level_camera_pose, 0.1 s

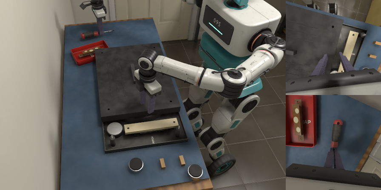R -245 972 1398, 1 100 1, -38 0 93, 5. L 23 910 768, 0 100 -1, 53 -1 -85, 51. Base. Camera 1020, 1 74 67, 100 -1 0
R439743599501600501462500593005 L506728442500600499553499415051 B500500500

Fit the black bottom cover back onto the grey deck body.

R439746599500600500462500593000 L502726454500600500574500433051
